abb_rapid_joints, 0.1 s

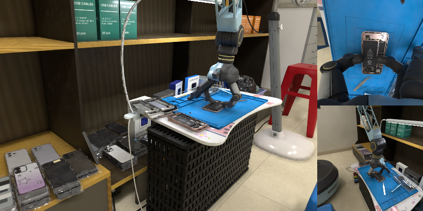R joints -20 90 -28 70 -120 -36 94, 785 47 16, -1 5 -100, 63 78 3, 31, tips 0 -29 158, 30 118 163, 0 25 160, -30 117 163. Torso joints 458. Camera -127 329 338, 94 -4 -34, -3 -100 3
MoveAbsJ [-19.8,89.6,-27.6,70.4,-119.9,-35.7,94.1], vmax, fine, tool0;
g_MoveTo 30.7;
Set_thumb [0.0,-28.9,158.2];
Set_index [30.3,117.9,162.8];
Set_middle [0.0,25.2,160.4];
Set_ring [-30.3,117.4,163.2];
Set_torso [457.9];

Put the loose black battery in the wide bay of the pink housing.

g_MoveTo 35.3;
Set_thumb [0.0,-31.9,158.2];
Set_index [30.3,119.7,161.6];
Set_middle [0.0,28.7,160.4];
Set_ring [-30.3,118.9,162.9];
